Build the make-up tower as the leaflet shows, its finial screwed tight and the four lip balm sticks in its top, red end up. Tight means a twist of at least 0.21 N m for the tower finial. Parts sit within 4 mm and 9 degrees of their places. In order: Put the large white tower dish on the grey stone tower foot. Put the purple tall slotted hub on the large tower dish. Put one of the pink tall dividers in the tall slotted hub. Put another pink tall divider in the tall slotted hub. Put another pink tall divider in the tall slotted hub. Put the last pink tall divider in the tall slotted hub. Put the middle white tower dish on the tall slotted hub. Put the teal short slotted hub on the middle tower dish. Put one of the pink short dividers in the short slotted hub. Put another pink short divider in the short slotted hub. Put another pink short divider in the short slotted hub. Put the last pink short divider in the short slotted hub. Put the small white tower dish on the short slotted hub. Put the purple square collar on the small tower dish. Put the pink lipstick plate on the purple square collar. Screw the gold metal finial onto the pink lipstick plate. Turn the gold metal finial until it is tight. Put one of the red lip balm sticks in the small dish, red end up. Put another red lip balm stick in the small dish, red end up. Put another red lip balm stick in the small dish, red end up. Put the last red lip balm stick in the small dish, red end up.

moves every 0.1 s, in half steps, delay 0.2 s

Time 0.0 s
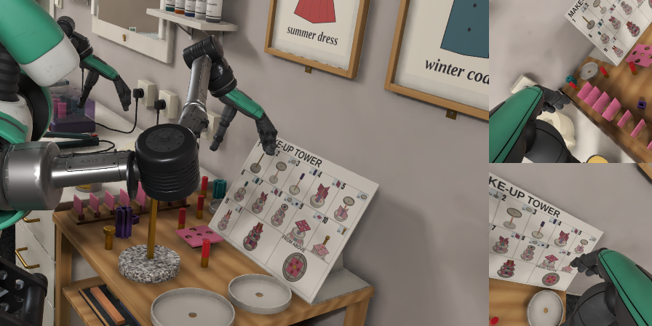C518 R508589556500600500597500523096t515488623i521606624m504606625r487607622l472604602e476572470 L416597641499600500403499476096t515512623i521394624m504394625r487393622l472396602e332605627

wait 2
Li501500500r500511501l500502501
Li502500500m501500500r500542494l502524507
Li502500500m502500500r502563467l506554496
Lm502500500r503551448l507561468
Ll504537454
Ll502511463
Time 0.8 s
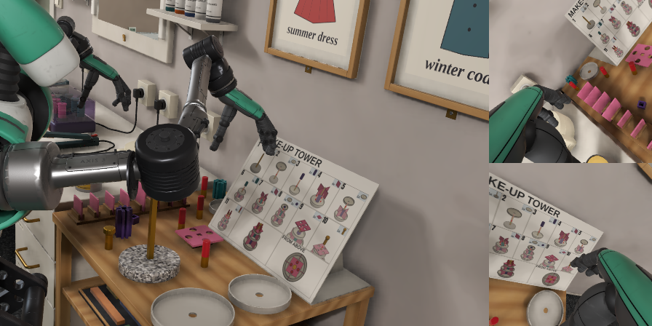C518 R508589556500600500597500523096t515488623i521606624m504606625r487607622l472604602e476572470 L416597641499600500403499476096t515512623i523395624m505394625r488437614l474423609e332605627

Ll500500484
Lr500499495l501500495
Ll500500498
Ri501500500r500489501l500498501
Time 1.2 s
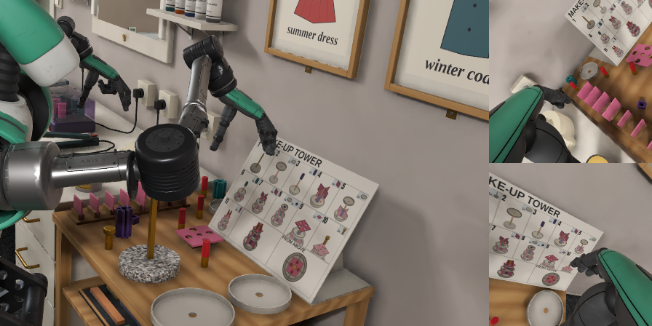C518 R508589556500600500597500523096t515488623i521606624m504606625r487607622l472604602e476572470 L416597641499600500403499476096t515512623i523394624m506394625r490460571l479461562e332605627

Ri502500500m501500500r500458494l502476507 Lr500500499
Ri502500500m502500500r502437467l506446496
Rm502500500r503449447l507439468
Rr502476457l505461455
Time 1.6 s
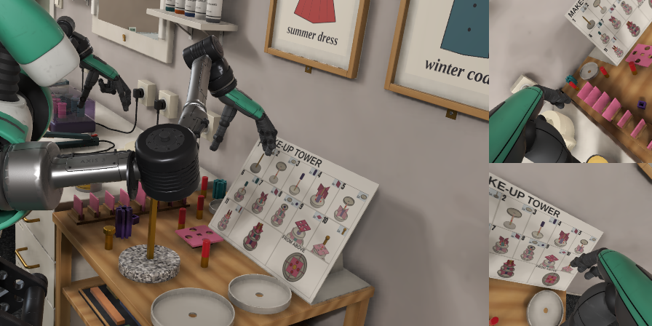C518 R508589556500600500597500523096t515488623i522605624m504606625r487590622l472598605e476572470 L416597641499600500403499476096t515512623i523394624m506394625r490459566l479461560e332605627

Rl501488464
Rr500500496l500500486
Rr500500498l501500497
R497500480502498500500r500500498l501500498
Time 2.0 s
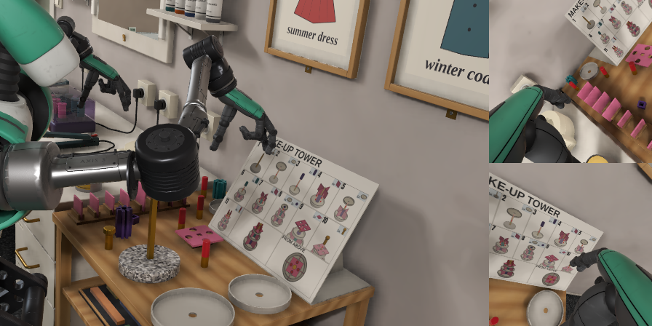C518 R508589556500600500597500523096t515488623i523606624m506606625r490539571l479538566e476572470 L416597641499600500403499476096t515512623i523394624m506394625r490460566l479461560e332605627

R493502450506496502500r500500498
R490504420512492504500r500500498 L500498498
R487506402514490506500r500500498l500501499
R485506394514490506500
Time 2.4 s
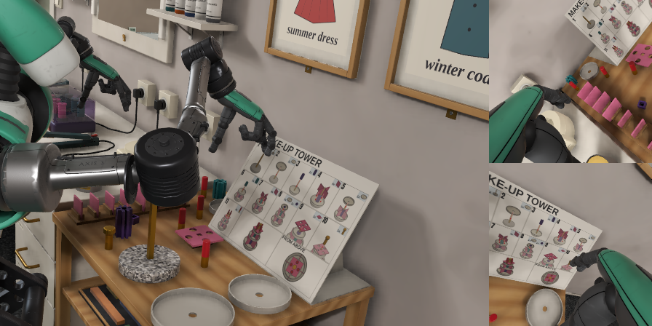C518 R507589551500600502597500525096t515488623i523606624m506606625r490539569l479538562e477573465 L416597641499600500403499476096t515512623i523394624m506394625r490460566l479461560e332605627

R485506392512490506500r500501499l500501499
R485506392512490506500r500501499
R485508394514490506500
R485508392514490508500
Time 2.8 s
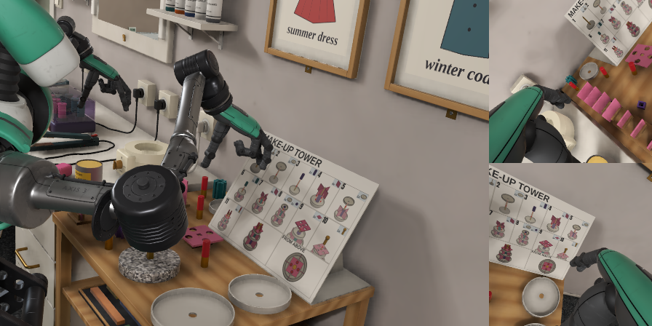C518 R504590530496599512595499532096t515488623i523606624m506606625r490539567l479539560e473580440 L416597641499600500403499476096t515512623i523394624m506394625r490460566l479461560e332605627

R485506392512488508500
R487506404512490506500
R490504424510492504500
R495502452506496504500
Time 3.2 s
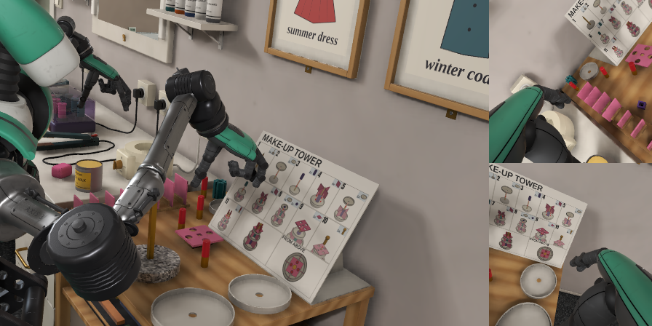C518 R501592508491597522592500539096t515488623i523606624m506606625r490540567l479539560e458586416 L416597641499600500403499476096t515512623i523394624m506394625r490460566l479461560e332605627

R499500480502498502500
hold
hold
hold
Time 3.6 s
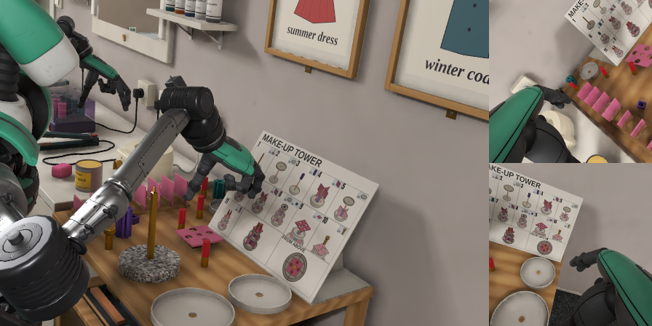C518 R499593497489596527591499542096t515488623i523606624m506606625r490540567l479539560e446585406 L416597641499600500403499476096t515512623i523394624m506394625r490460566l479461560e332605627

B497502502
B490507507
B480514513
B471521519
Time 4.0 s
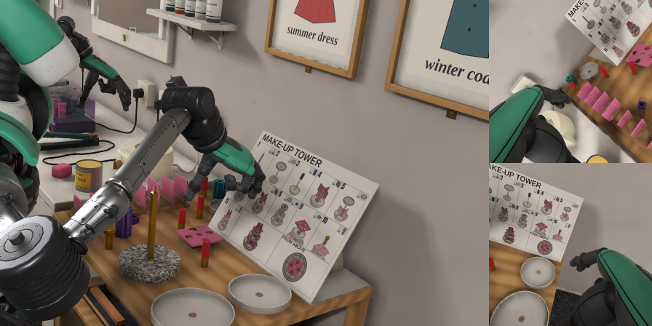C518 R499593497488596527591499542096t515488623i523606624m506606625r490540567l479539560e446585406 L416597641499600500403499476096t515512623i523394624m506394625r490460566l479461560e331605627

B465525523
B462527525
B461527525
B464525524
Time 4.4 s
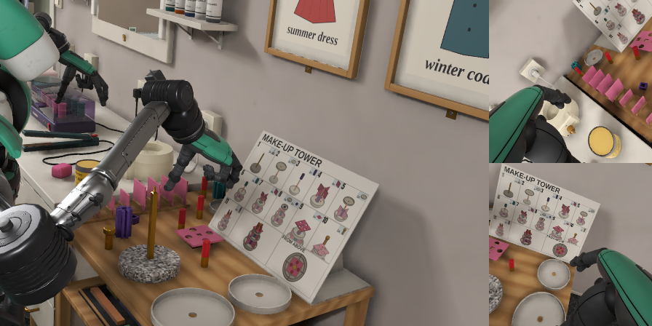C518 R487593509487596526588499547096t515488623i523606624m506606625r490540567l479539560e439585415 L396597648499600500404499471096t515512623i523394624m506394625r490460566l479461560e313605630

B470521520
B478516515
B487509508
hold
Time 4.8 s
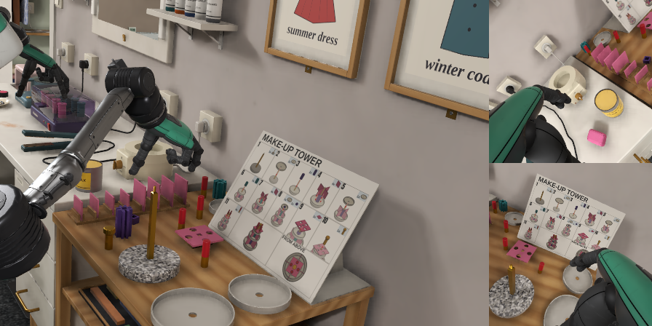C518 R469592523486596525585499553096t515488623i523606624m506606625r490540567l479539560e428585426 L369597656500600500406500465096t515512623i523394624m506394625r490460566l479461560e288605631

hold
hold
hold
hold
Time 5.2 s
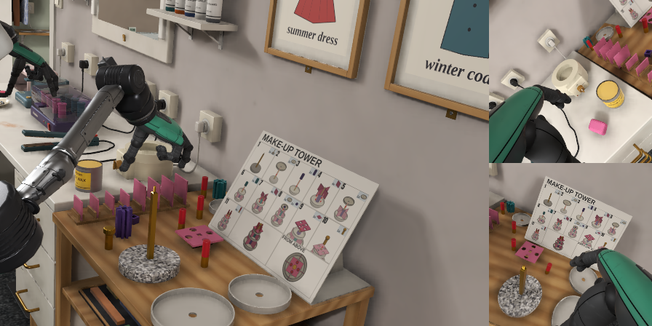C518 R466593525485596525584499554096t515488623i523606624m506606625r490540567l479539560e426585428 L364597657499600500407499463096t515512623i523394624m506394625r490460566l479461560e282605631

hold
hold
hold
hold
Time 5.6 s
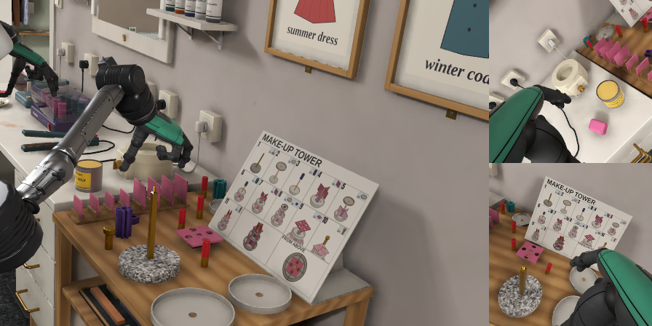C518 R465592526485596525584499554096t515488623i523606624m506606625r490540567l479539560e426585429 L363597657499600500407500463096t515512623i523394624m506394625r490460566l479461560e282605632

hold
L500484500
L500468500
L500462500
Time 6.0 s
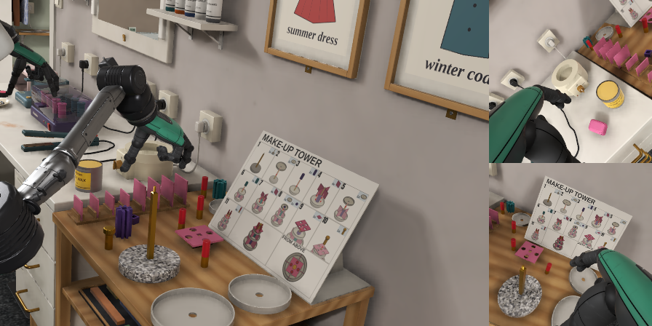C518 R466593526485596525584499554096t515488623i523606624m506606625r490540567l479539560e426585428 L364597657499600500407499463096t515512623i523394624m506394625r490460566l479461560e282605632

L500468498
L500482500
L500494500
hold
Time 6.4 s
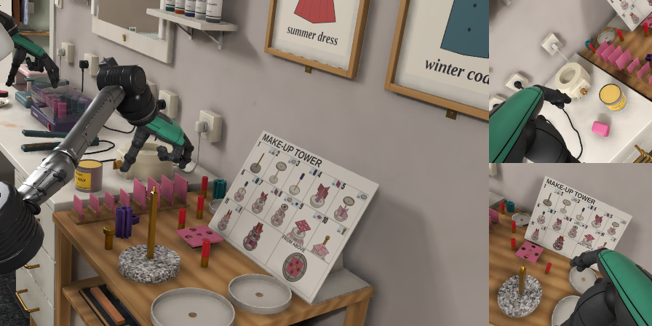C518 R466593526485596525584499554096t515488623i523606624m506606625r490540567l479539560e426585428 L364590657499600500407500463096t515512623i523394624m506394625r490460566l479461560e285602636

hold
hold
L500500500500502500500
L500500500502504500500
L504500500502510500500
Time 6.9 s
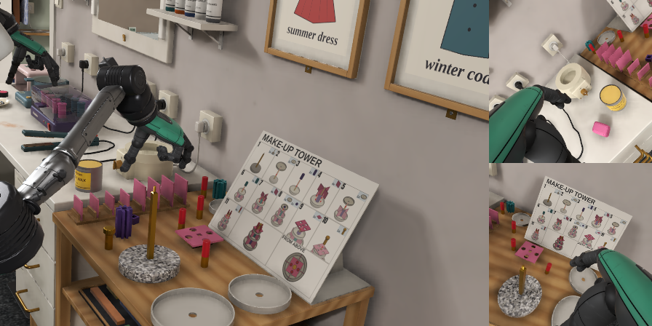C518 R466593526485596525584499554096t515488623i523606624m506606625r490540567l479539560e426585428 L364589657499600500407499463096t515512623i523394624m506394625r490460566l479461560e285602636

L506502500504514502500
L508502500506520502500e510506508
L510504500508526502500e514508510
L514502502510530502500e518508513
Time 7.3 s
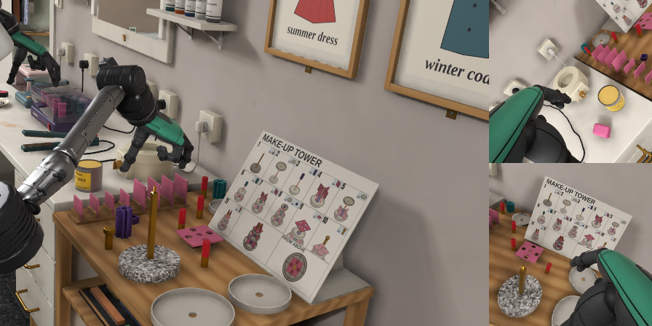C518 R466593526485596525584499554096t515488623i523606624m506606625r490540567l479539560e426585428 L365589657499600503404499471096t515512623i523394624m506394625r490460566l479461560e286602637

L516502502512534504500e523506517
L520502501514540502500e525508517
L524502501516546502500e527508519
L528500499518548499500e529506519
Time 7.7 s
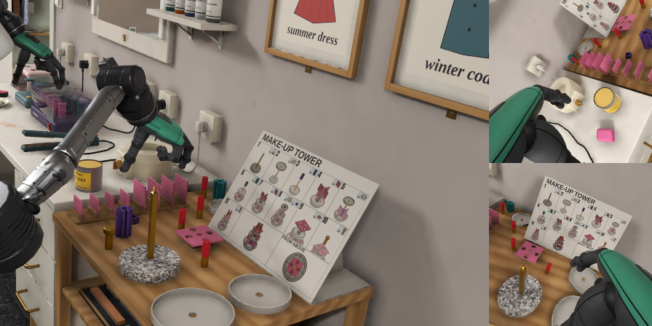C518 R466593526485596525584499554096t515488623i523606624m506606625r490540567l479539560e426585428 L368590658498599511400499495096t515512623i523394624m506394625r490460566l479461560e290603639

L532500497518548497500e533508519
L536498493516544498500e537506521
L538498489510538498500e537504521
L540496487506532496500e537504519
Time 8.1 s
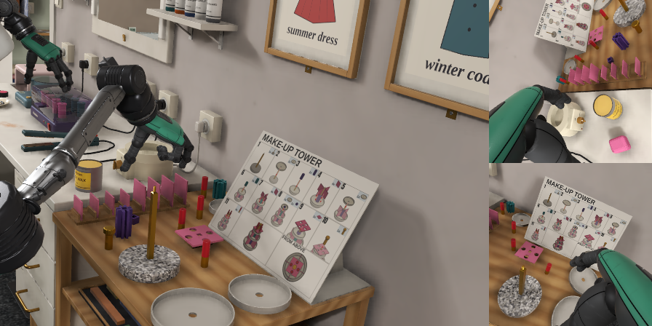C518 R466592526485596525584499554096t515488623i523606624m506606625r490540567l479539560e426585428 L374590658505597523405498530096t515512623i523394624m506394625r490460566l479461560e296605644

L541494481502526494500e535504517
L541494477498518494500e537504517
L541492473494512496500e539502517
L541490469492510498500e541498517
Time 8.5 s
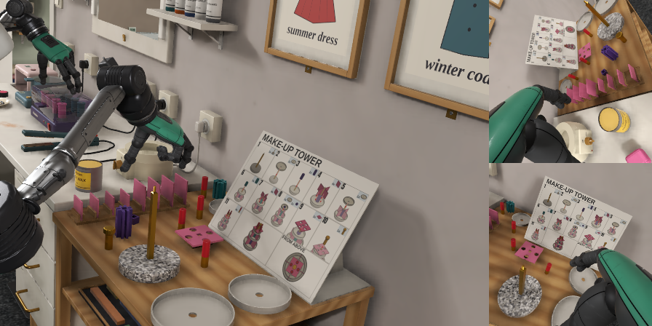C518 R466593526485596525584499554096t515488623i523606624m506606625r490540567l479539560e426585428 L383589654513596524414499550096t515512623i523394624m506394625r490460566l479461560e304605648

L541488467492508498500e538496515
L539488467490506498500e538494515
L539488467490504500500e536494513
L543492467488500502500e542496513
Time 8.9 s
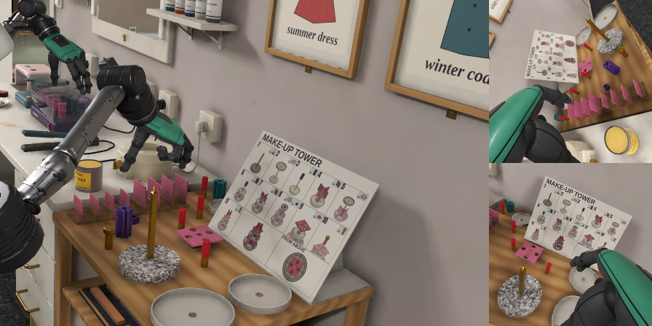C518 R466593526485596525584499554096t515488623i523606624m506606625r490540567l479539560e426585428 L392587647516597518417503556096t515512623i523394624m506394625r490460566l479461560e313604651

L545494467486494502500e544498511
L549500465482490503500e546502509
L555500462482488505500e548500509
L559500460482486505500e552496506
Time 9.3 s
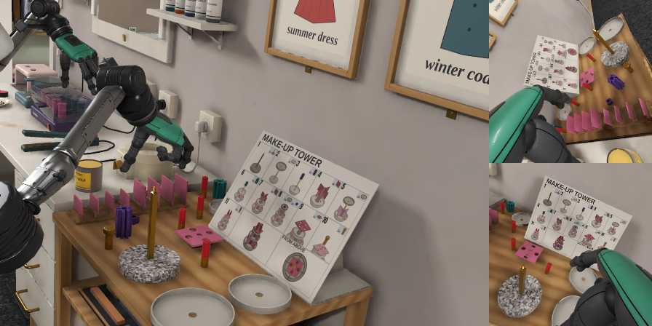C518 R466593526485596525584499554096t515488623i523606624m506606625r490540567l479539560e426585428 L401586640513599509416506554096t515512623i523394624m506394625r490460566l479461560e321602654

L561500456482484507500e552496504
L559500452484482506500e550490505
L557498450486484506500e550486503
L557498450488484506500e550480503
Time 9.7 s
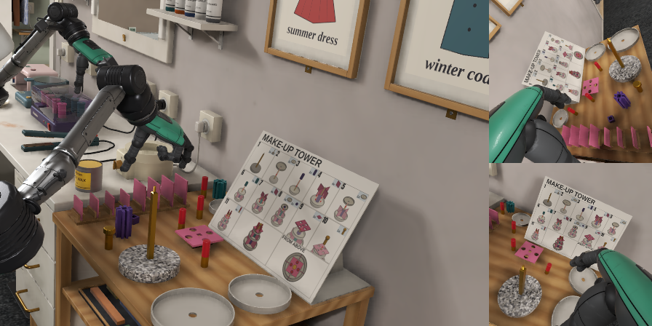C518 R466592526485596525584499554096t515488623i523606624m506606625r490540567l479539560e426585428 L414586631508600498410508544096t515512623i523394624m506394625r490460566l479461560e332601656

L555496450492482506500e546472501
L549498451494482508500e542470501
L545496453496482506500e538464499
L541500457498482506500e534464499
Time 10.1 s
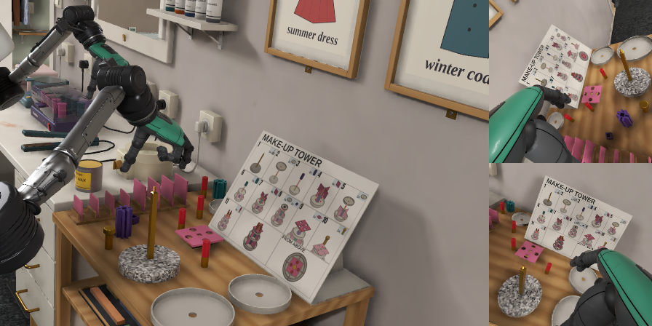C518 R466593526485596525584499554096t515488623i523606624m506606625r490540567l479539560e426585428 L425586620502600491405505531096t515512623i523394624m506394625r490460566l479461560e343596656

L539498461500482504500e530462497
L535500465502482504500e530460495
L531500471504482502500e522458495
L529502475504482502500e518460495
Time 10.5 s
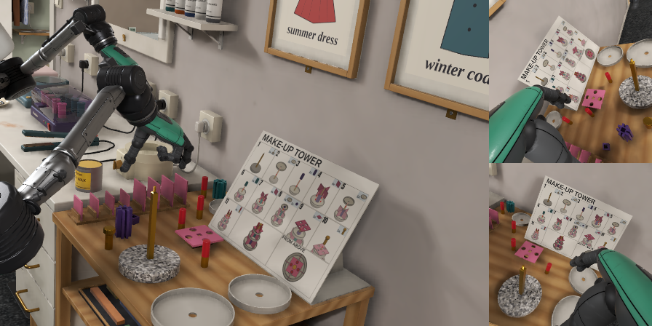C518 R466593526485596525584499554096t515488623i523606624m506606625r490540567l479539560e426585428 L434585611498600491402500519096t515512623i523394624m506394625r490460566l479461560e352588656

L525500481504482500500e516460494
L522500485506482500500e514464494
L520500489506484500500e512468494
L518500493506484500500e508466494
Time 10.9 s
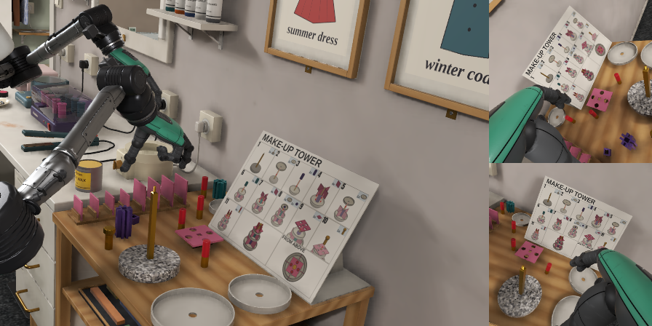C518 R466593526485596525584499554096t515488623i523606624m506606625r490540567l479539560e426585428 L439586606497600494400498505096t515512623i523394624m506394625r490460566l479461560e356579654

L516500496504486498500e504468494
L512500498504488498500e504474494
L510498500504490498500e502480496
L508500500504490498500e502482496
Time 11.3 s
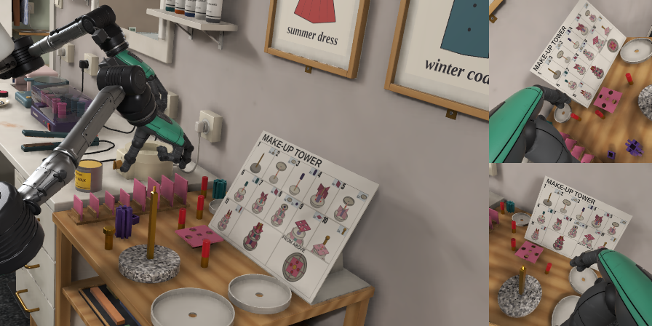C518 R466593526485596525584499554096t515488623i523606624m506606625r490540567l479539560e426586429 L443586604498600497400498494096t515512623i523394624m506394625r490460566l479461560e358572653

L506500500504492498500e504488496
L504498500
L502498500502498500500
hold
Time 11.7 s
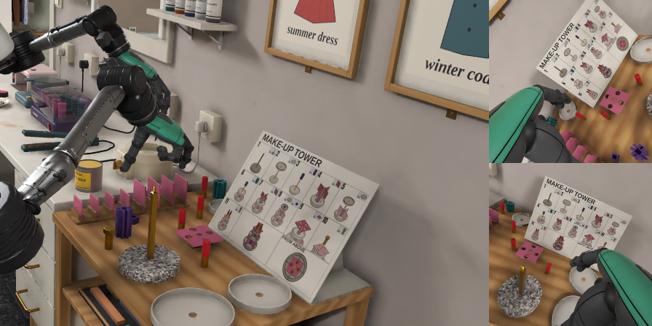C518 R466593526485596525584499554096t515488623i523606624m506606625r490540567l479539560e426585428 L445586605499600500401499488096t515512623i523394624m506394625r490460566l479461560e359569652

hold
R524502487500504500500 L499516474500502496500t500495501i500508501m500505500e500498500
R549504473500506500500 L498532444500504492500t500490501i500514501m500511500
R571508460500508502500 L500542422500504490500t500489501i501514501m500512500
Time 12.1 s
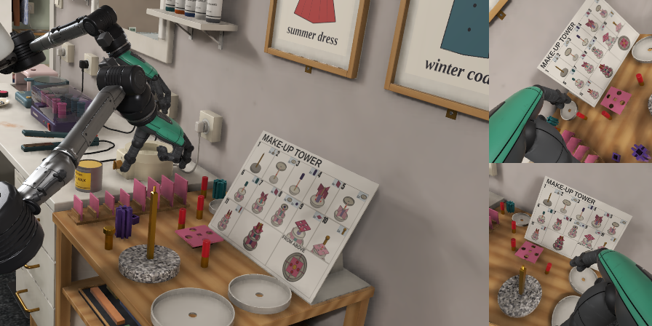C518 R466593525485596525584499554096t515488623i523606624m506606625r490540567l479539560e426585428 L445586604500600501401500487096t515512623i523395624m506394625r490460566l479461560e359568652

R579508458500510502500 L501546410500506488500t500487500i501511500m500512500
R569508462500510500500 L501552406500506488500t500488500i500511500m500512500
R549506473500508500500 L501554408500506488500t500488500i500511500m500512500e545506479
R528502485 L505554410500506488500t500487500i500511500m500512500e549504475
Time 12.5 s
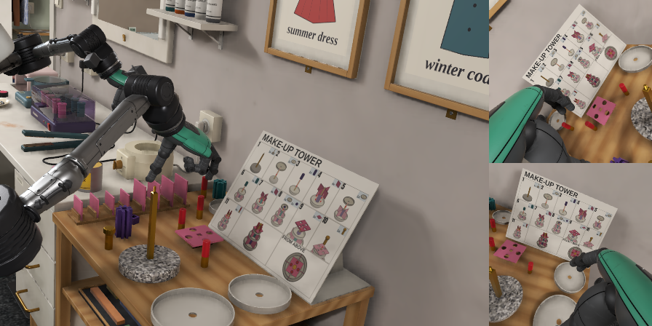C518 R481594517485595526588500548096t515488623i523606624m506606625r490540567l479539560e426586428 L445596587508600501401508491072t515497624i524412626m506409625r490460566l479461560e364569650

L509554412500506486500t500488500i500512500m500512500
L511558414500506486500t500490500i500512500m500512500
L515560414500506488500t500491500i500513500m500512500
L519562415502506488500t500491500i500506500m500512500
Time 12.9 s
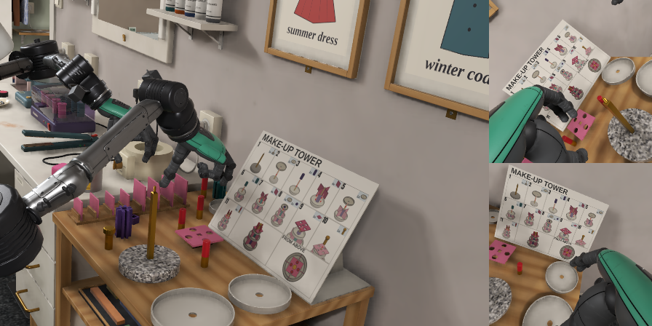C518 R486595514486595526589500546096t515488623i523606624m506606625r490540567l479539560e426586429 L447608568517599500402517495042t515483624i524427626m506424625r490460566l479461560e375571645

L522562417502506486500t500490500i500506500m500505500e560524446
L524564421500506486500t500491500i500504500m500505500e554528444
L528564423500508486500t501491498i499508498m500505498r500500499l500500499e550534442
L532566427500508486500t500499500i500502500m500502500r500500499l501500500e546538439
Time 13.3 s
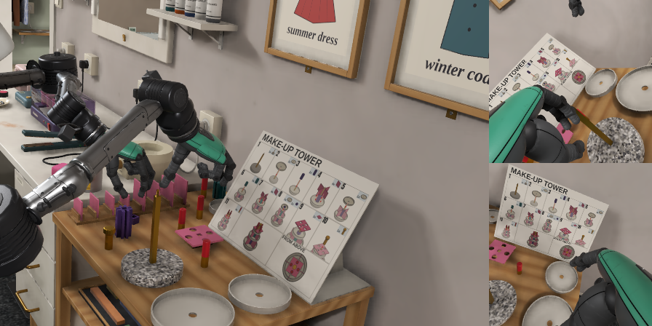C518 R486595514486596526589500546096t515488623i523606624m506606625r490540567l479539560e426586428 L452621550526597500403526499020t515472624i524437626m506436625r490460566l479461560e388576634

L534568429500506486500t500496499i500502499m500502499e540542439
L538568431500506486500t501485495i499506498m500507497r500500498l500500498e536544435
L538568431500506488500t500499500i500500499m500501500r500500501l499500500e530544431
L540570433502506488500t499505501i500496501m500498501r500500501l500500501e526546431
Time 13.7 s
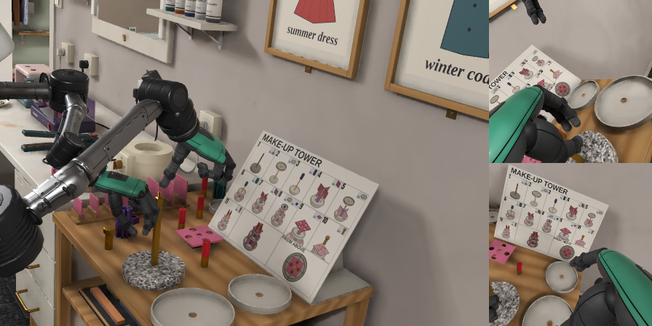C518 R486595514486596526589500546096t515488623i523606624m506606625r490540567l479539560e426587429 L459635533534594498406535504010t516466624i524441625m506440625r490460566l479461559e398584621

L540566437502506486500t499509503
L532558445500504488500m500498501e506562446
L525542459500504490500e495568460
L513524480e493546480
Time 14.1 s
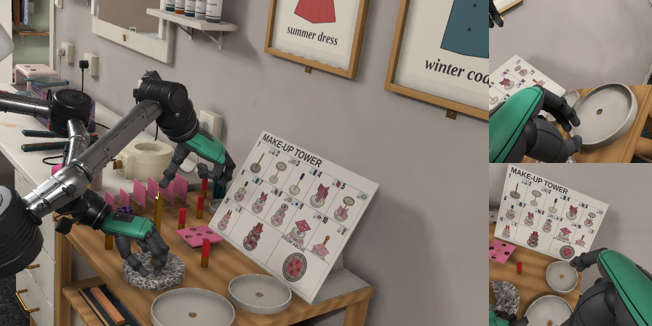C518 R486595514486596526589500546096t515488623i523606624m506606625r490540567l479539560e426587429 L467650519542591496410542508012t515466624i523439625m506439625r490460566l479461560e404594605

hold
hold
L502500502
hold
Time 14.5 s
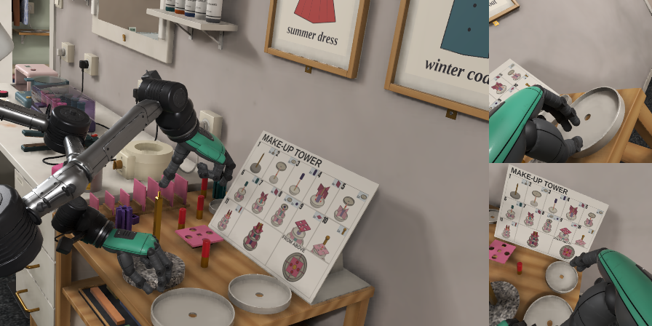C518 R486595514486596526589500546096t515488623i523606624m506606625r490540567l479539560e426587428 L469654514545589496411545509013t515467624i523439625m506439625r490460566l479461560e403603600

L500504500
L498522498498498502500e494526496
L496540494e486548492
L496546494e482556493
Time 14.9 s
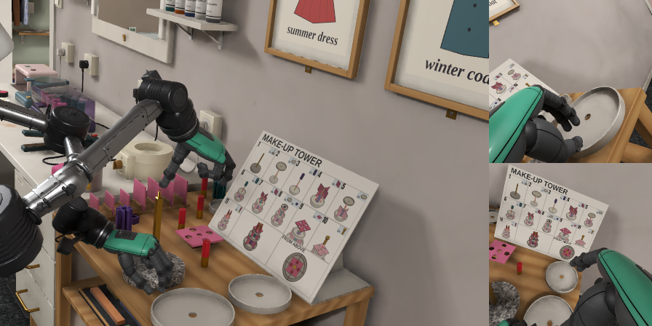C518 R486595514486596526589500546096t515488623i523606624m506606625r490540567l479539560e426586428 L470655514545589496411545509013t515467624i523439625m506439625r490460566l479461560e403603600

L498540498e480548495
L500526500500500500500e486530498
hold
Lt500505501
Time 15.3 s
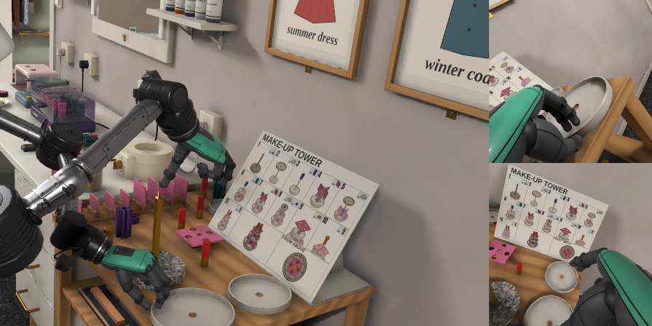C518 R486595514486596526589500546096t515488623i523606624m506606625r490540567l479539560e426587428 L469663513544589495411545508010t515464623i523439625m506439625r490460566l479461560e400614598

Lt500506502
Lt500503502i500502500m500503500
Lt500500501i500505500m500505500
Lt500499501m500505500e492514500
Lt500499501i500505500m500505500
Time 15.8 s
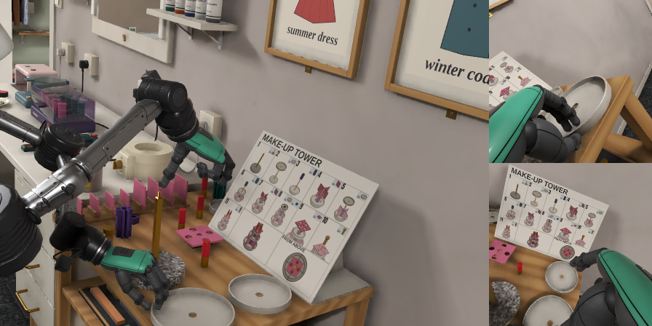C518 R486595514486596526589500546096t515488623i523606624m506606625r490540567l479539560e426587428 L469663513544590495411545508008t515463623i523439625m506440625r490460566l479461560e399615598

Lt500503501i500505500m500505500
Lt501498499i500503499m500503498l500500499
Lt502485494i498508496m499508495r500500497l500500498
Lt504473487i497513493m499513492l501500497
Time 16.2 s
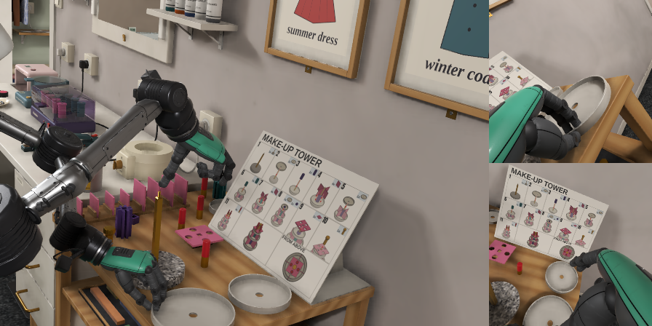C518 R486595514486596526589500546096t515488623i523606624m506606625r490540567l479539560e426586428 L469663513544590495411545508001t515460624i524444626m506445626r490460566l479461560e398617598

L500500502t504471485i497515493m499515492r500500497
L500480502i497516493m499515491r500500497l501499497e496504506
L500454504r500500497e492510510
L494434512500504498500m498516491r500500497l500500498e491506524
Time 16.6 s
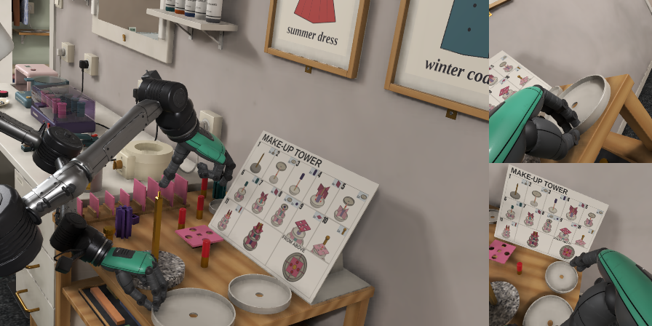C518 R486595514486596526589500546096t515488623i523606624m506606625r490540567l479539560e426586428 L469664513544590495411544508000t515457622i524445625m506445625r490460563l479461557e398617598

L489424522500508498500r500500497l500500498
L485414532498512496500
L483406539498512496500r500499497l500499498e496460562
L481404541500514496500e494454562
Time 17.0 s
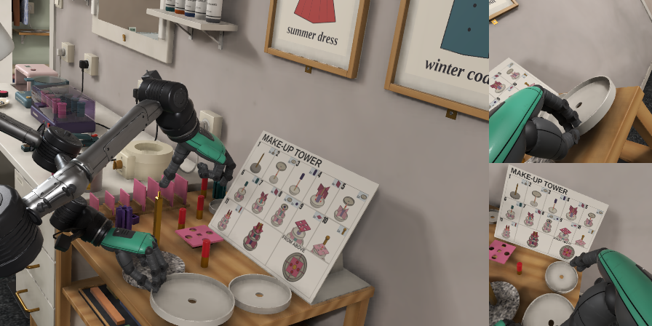C518 R486595514486595526589500546096t515488623i523606624m506606625r490540567l479539560e426587428 L468651516544589494411545511000t516457622i525446625m509445625r491460560l479460554e397617603

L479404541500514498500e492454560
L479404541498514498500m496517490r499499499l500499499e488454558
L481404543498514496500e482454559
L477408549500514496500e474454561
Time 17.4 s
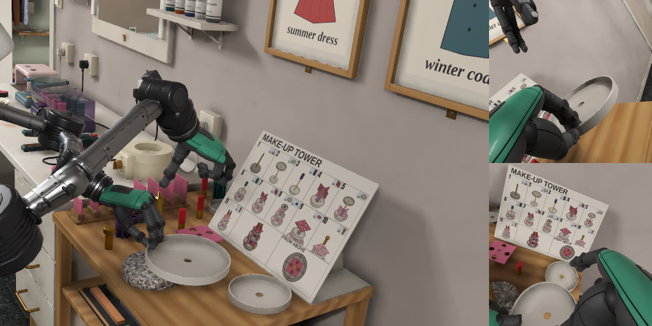C518 R486595514486595526589500546096t515488623i523606624m506606625r490540567l479539560e426586428 L464632524546588489414547519000t515457622i525446625m509445625r491459557l479459552e396608617

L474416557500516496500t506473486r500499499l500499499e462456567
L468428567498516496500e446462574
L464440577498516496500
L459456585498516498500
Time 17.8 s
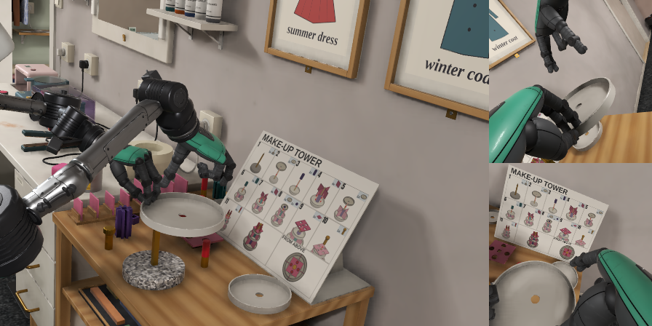C518 R486595514486595526589500546096t515488623i523606624m506606625r490540567l479539560e426587428 L459613535547587483418550528000t514457622i525446625m504445625r490458557l478458551e390599630

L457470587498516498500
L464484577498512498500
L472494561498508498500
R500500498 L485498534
